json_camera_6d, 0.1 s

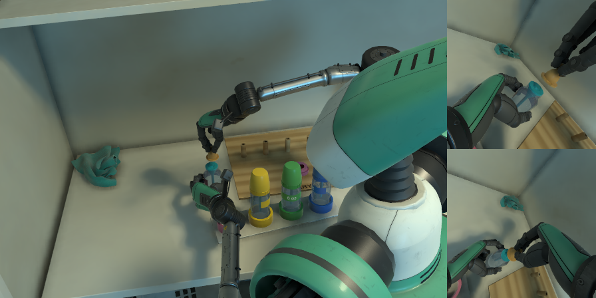R -34 -5 1221, 1 76 65, -82 -36 43, 2, tips 16 36 125, 24 51 125, 7 55 126, -10 42 58, -22 41 53. L -30 92 1292, 27 -27 92, 96 10 -26, 45, tips 15 -17 124, 24 -76 125, 7 -78 125, -10 -43 56, -22 -42 51. Base. Camera 883, -6 -82 -57
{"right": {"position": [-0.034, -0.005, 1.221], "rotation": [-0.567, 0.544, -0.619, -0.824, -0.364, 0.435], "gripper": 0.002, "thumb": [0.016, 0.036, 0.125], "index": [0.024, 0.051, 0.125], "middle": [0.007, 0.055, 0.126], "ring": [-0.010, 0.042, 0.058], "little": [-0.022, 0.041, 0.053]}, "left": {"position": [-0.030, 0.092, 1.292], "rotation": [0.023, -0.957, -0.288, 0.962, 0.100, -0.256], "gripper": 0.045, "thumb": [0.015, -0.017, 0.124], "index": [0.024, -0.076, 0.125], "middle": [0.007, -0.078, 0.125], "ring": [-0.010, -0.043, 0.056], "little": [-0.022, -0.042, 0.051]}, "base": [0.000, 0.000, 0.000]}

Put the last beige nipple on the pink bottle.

{"right": {"position": [-0.037, -0.002, 1.221], "rotation": [-0.566, 0.541, -0.621, -0.824, -0.365, 0.433], "gripper": 0.000, "thumb": [0.015, 0.042, 0.123], "index": [0.024, 0.051, 0.125], "middle": [0.006, 0.050, 0.124], "ring": [-0.010, 0.042, 0.058], "little": [-0.022, 0.041, 0.053]}, "left": {"position": [-0.030, 0.098, 1.297], "rotation": [0.021, -0.961, -0.276, 0.962, 0.094, -0.257], "gripper": 0.030, "thumb": [0.016, -0.060, 0.108], "index": [0.022, -0.052, 0.119], "middle": [0.005, -0.054, 0.117], "ring": [-0.010, -0.044, 0.055], "little": [-0.022, -0.042, 0.051]}, "base": [0.000, 0.000, 0.000]}
